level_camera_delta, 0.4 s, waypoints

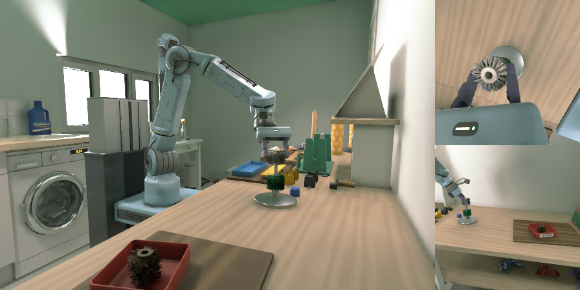R 152 121 787, 0 82 -58, -100 -1 -1, 50. Camera 1091, 0 12 99, 100 0 0

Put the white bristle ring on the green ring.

R500532498500488500491
